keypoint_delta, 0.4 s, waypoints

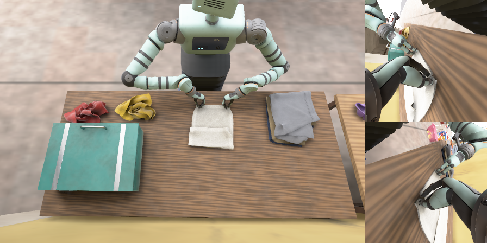R 90 1120 496, -1 91 -42, 100 0 -3, 1, tips 13 34 105, 18 51 104, 2 44 106. L 263 1120 491, -3 90 -43, 100 0 -6, 0, tips 11 -33 105, 16 -47 105, 2 -45 107. Base. Camera 1135, -1 94 33, 100 1 0

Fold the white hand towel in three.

R499503500504499500495499500t504534480i498481492m503484491 L500501499501501501501501501t506464478i500521489m503517491 B500500500
